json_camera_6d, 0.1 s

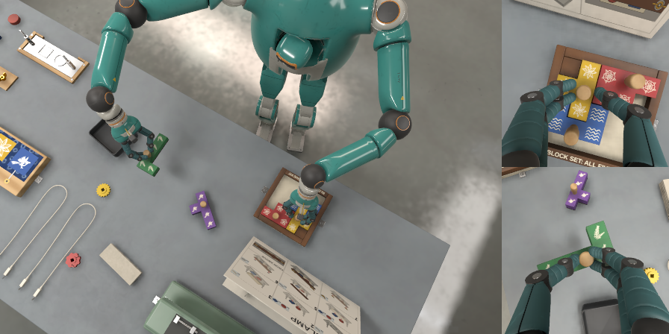R -340 -49 1177, 33 59 74, -74 65 -19, 11, tips 0 -15 145, 12 13 146, -12 13 147. L 159 170 1231, -9 61 79, -94 -31 13, 26, tips 0 22 145, 12 -21 147, -12 -22 147. Base. Camera 1283, 0 -27 -96
{"right": {"position": [-0.340, -0.049, 1.177], "rotation": [0.591, 0.483, -0.646, -0.738, 0.648, -0.190], "gripper": 0.011, "thumb": [0.000, -0.015, 0.145], "index": [0.012, 0.013, 0.146], "middle": [-0.012, 0.013, 0.147]}, "left": {"position": [0.159, 0.170, 1.231], "rotation": [-0.325, 0.730, -0.601, -0.942, -0.308, 0.134], "gripper": 0.026, "thumb": [0.000, 0.022, 0.145], "index": [0.012, -0.021, 0.147], "middle": [-0.012, -0.022, 0.147]}, "base": [0.000, 0.000, 0.000]}

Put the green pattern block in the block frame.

{"right": {"position": [-0.340, -0.049, 1.176], "rotation": [0.591, 0.483, -0.646, -0.738, 0.647, -0.191], "gripper": 0.000, "thumb": [0.000, 0.012, 0.131], "index": [0.012, -0.011, 0.133], "middle": [-0.012, -0.011, 0.135]}, "left": {"position": [0.159, 0.170, 1.230], "rotation": [-0.324, 0.730, -0.602, -0.942, -0.308, 0.134], "gripper": 0.030, "thumb": [0.000, 0.024, 0.145], "index": [0.012, -0.023, 0.146], "middle": [-0.012, -0.024, 0.147]}, "base": [0.000, 0.000, 0.000]}
